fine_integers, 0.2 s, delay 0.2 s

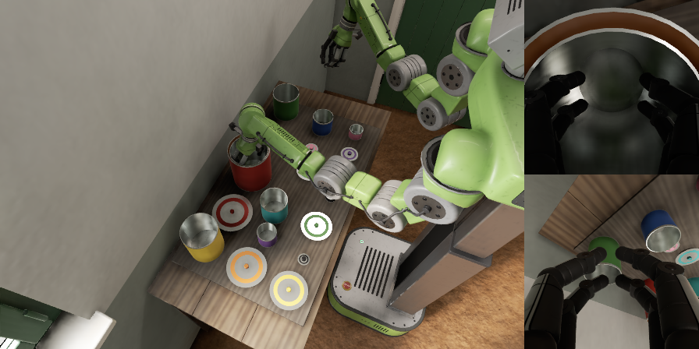R 518 -420 241, 25 28 -93, -75 67 0, 9, tips 18 -12 146, 18 12 147, -18 12 146, -18 -12 146. L 653 50 133, 19 -6 -98, -29 -96 0, 59, tips 18 38 147, 18 -37 147, -18 -37 147, -18 41 147. Base. Camera 230 668 1167, 28 -46 -84, -90 -43 -6
51773,-41971,24071,-11396,25431,2204,867,1842,-1243,14646,1842,1224,14670,-1842,1156,14629,-1842,-1155,14628,65263,5032,13310,30648,-4599,3016,5906,1842,3802,14743,1842,-3704,14748,-1842,-3702,14732,-1842,4081,14707,0,0,0

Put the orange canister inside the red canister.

51720,-41964,24099,-11398,25436,2212,824,1842,-1258,14610,1842,1236,14667,-1842,1227,14713,-1842,-1230,14713,65172,4997,11935,30634,-4609,3056,11906,1842,6373,14213,1842,-7404,13748,-1842,-7335,13739,-1842,7259,13740,3,-2,-1
